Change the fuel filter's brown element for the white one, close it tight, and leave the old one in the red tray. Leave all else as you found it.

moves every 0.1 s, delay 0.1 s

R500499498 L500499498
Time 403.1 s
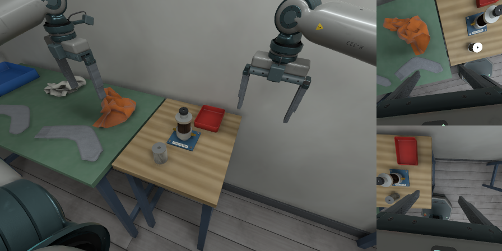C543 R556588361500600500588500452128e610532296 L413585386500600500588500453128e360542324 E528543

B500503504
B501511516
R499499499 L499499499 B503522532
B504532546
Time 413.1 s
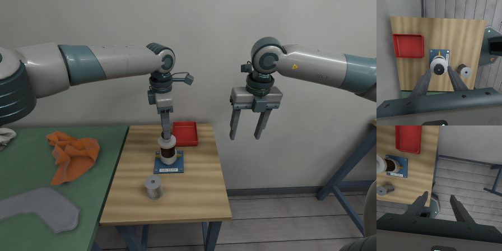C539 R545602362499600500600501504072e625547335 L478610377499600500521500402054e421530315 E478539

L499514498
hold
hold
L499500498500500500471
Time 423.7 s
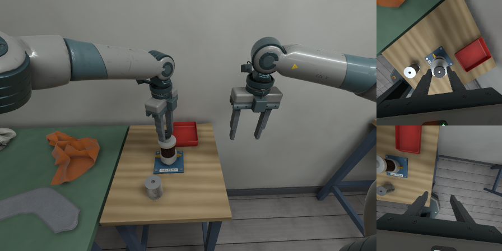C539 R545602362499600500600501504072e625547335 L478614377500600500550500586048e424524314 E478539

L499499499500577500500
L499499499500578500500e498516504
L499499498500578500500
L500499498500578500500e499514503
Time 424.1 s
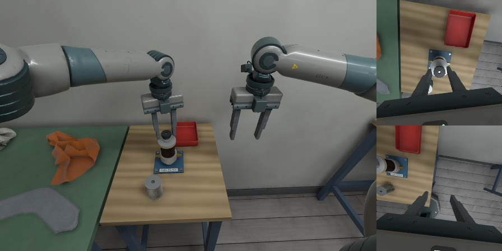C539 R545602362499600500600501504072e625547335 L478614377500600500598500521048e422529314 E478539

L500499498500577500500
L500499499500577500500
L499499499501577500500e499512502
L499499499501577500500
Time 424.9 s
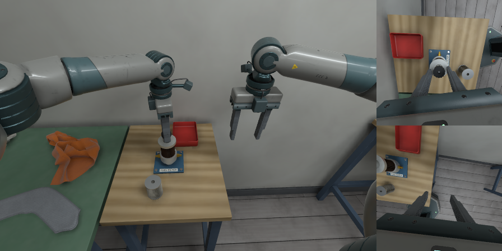C539 R545602362499600500600501504072e625547335 L478614377500600500512500401048e419536315 E478539

L499499498501577500500e501508502
L499499498501577500500
L499498499501577500500
L500499499500578500500e502510501
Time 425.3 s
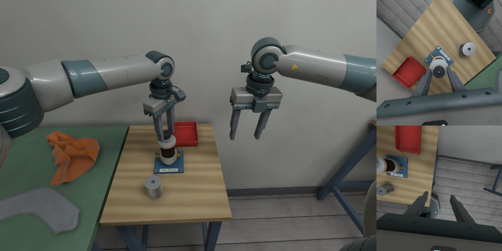C539 R545602362499600500600501504072e625547335 L478614377500600500435500424048e419539316 E478539

L500499498500578500500
L500499498500578500500e502507501
L500499498500574500500
L499499498500554500500
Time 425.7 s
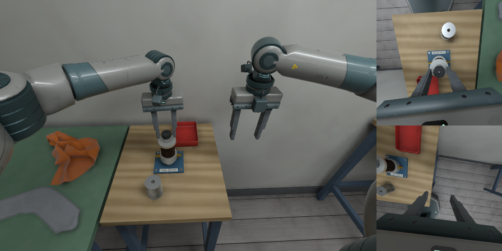C539 R545602362499600500600501504072e625547335 L478614377500600500400500497048e419541316 E478539

L500499499500528500477
L499499499501490500500e503499501
L499499499501459500500
L499499499501438500500
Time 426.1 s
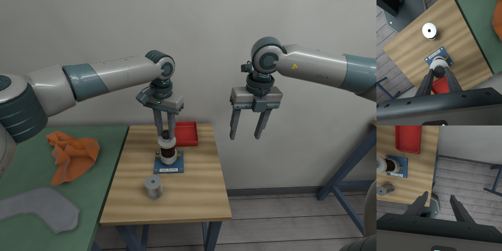C539 R545602362499600500600501504072e625547335 L478614377500600500407500538036e419542316 E478539

L499499499500428500500e504495500
L499499499500424500500
L499499499500423500500
L499499499500422500500e504495500
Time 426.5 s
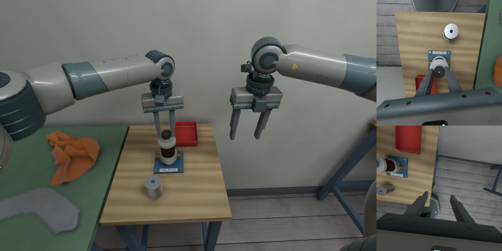C539 R545602363499600500600501504072e625547335 L478614377500600500408500460036e419540316 E478539

L499499499500422500500
L499499499500422500500e504492499
L499499499500423500500
L498499498500423500500e505491500
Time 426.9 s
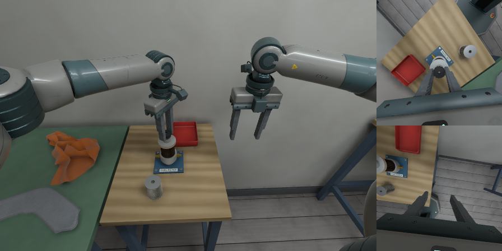C539 R545602363499600500600501504072e625547335 L478614377500600500459500409036e419538316 E478539

L498499498500422500500
L498499498500422500500
L498499498500422500500e506491500
L498499498500423500500
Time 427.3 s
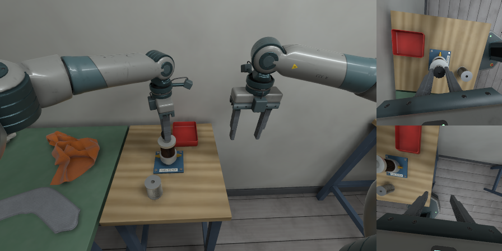C539 R545602362499600500600501504072e625547335 L478614377500600500539500408036e420535315 E478539

L499499498500423500500
L499499498500422500500e508490500
L499499498500422500500
L499499497500422500500
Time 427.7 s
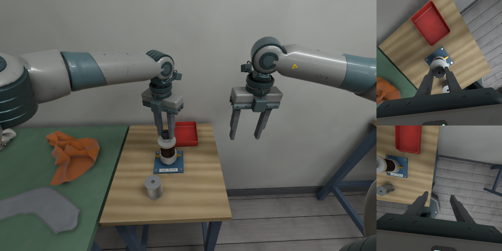C539 R545602362499600500600501504072e625547335 L478614378501600500594500467036e421532315 E478539

L499499497500423500500e508489499
L499499497500423500500
L499499497500423500500e512486499
L499499497500422500500
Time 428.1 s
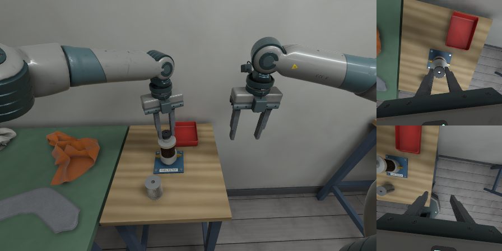C539 R545602362499600500600501504072e625547335 L478614377500600500588500547036e422528314 E478539

L499499498500422500500
L500499498500422500500e513489499
L500499498500423500500
L500499498500423500500e516487498
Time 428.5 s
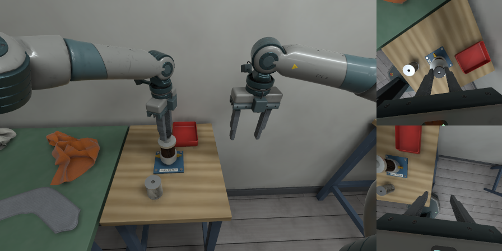C539 R545602362499600500600501504072e625547335 L478614377500600500524500597036e425523314 E478539

L500499498500426500500
L500499498500445500500
hold
hold
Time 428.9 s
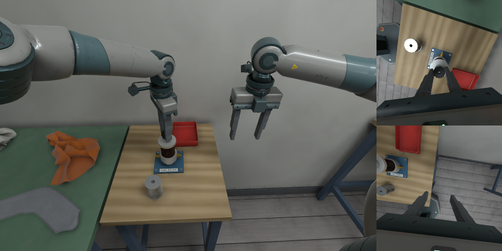C539 R545602362499600500600501504072e625547335 L478614377500600500449500586036e429519313 E478539

hold
hold
hold
L500499498500522499512e497507502
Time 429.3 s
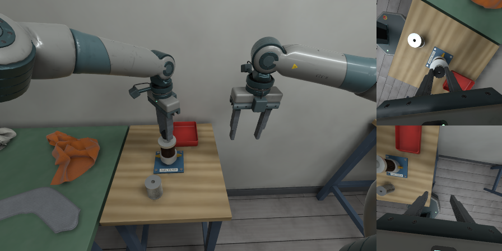C539 R545602362499600500600501504072e625547335 L478614377499600500439500580036e429518312 E478539

L500499498500545499500
L500499498500565500500e492516504
L500499498500573500500
L500499498500576500500e492519505
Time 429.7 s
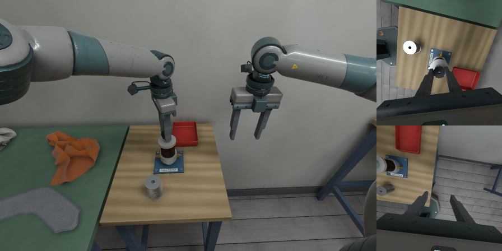C539 R545602362499600500600501504072e625547335 L478614377500600500480500598048e427521313 E478539

L499499499500576500500
L498499499500576500500e494516504
L499499499500577500500
L499498499500577500500
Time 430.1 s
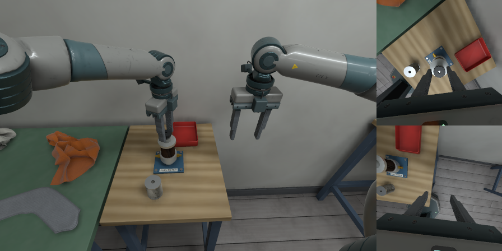C539 R545602362499600500600501504072e625547335 L478614377500600500549500587048e424525314 E478539

L499499499500577500500e496516503
L499499499500577500500
L499499499500577500500
L500499498500577500500e499515503
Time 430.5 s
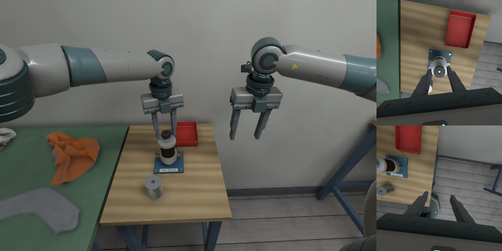C539 R545602362499600500600501504072e625547335 L478614377500600500597500523048e422529314 E478539

L500499498500577500500
L500499498500576500500
L499499498501576500500e500511503
L499499499501577500500
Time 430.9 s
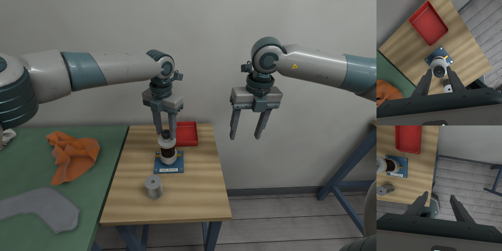C539 R545602362499600500600501504072e625547335 L478614377500600500583499444048e420533315 E478539

L499499498501577500500
L499499498500577500500e501511502
L499499499500577500500
L499499499500577500500
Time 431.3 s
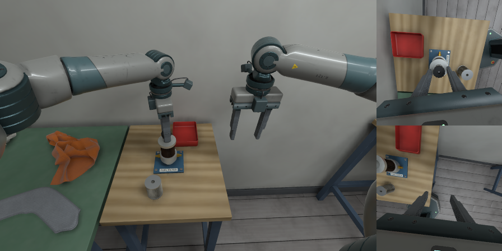C539 R545602362499600500600501504072e625547335 L478614377500600500515500401048e419536315 E478539

L500499499501577500500e503509503
L500499498501576500500
L499499499501576500500
L499499498500577500500e502507501
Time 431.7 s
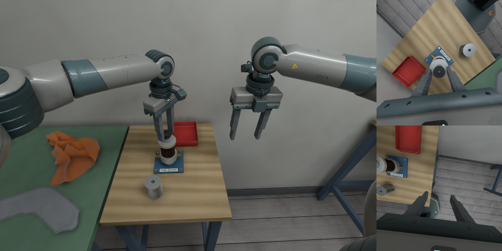C539 R545602362499600500600501504072e625547335 L478614377500600500438500422048e419539316 E478539

L500499499500577500500
L500499499500577500500
L500499498501573500500e502506502
L499499498500554500500
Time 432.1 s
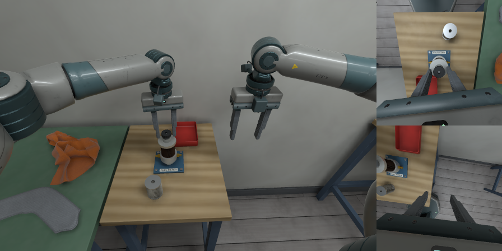C539 R545602362499600500600501504072e625547335 L478614377500600500400500493048e419541316 E478539

L499498498501528500477
L499499499500491500500
L499499499500460500500
L499499499500438500500e504496500
